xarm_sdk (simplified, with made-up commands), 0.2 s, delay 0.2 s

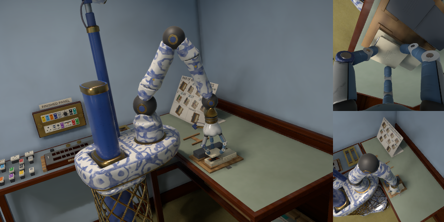R 292 -194 84, 0 0 -100, 100 -7 0, 53, tips 0 -32 145, 31 16 146, -32 17 146. Base. Camera -517 -1144 760, 49 81 -34, 82 -55 -13
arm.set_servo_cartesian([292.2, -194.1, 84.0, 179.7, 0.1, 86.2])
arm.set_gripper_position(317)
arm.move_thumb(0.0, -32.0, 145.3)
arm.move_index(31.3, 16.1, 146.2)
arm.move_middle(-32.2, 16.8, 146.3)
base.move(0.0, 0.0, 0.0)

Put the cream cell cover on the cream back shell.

arm.set_servo_cartesian([283.6, -194.6, 74.8, 180.2, 0.1, 83.8])
arm.set_gripper_position(230)
arm.move_thumb(0.0, -29.7, 144.7)
arm.move_index(22.4, 13.5, 144.1)
arm.move_middle(-24.2, 14.2, 143.7)
base.move(0.2, 0.0, 0.0)
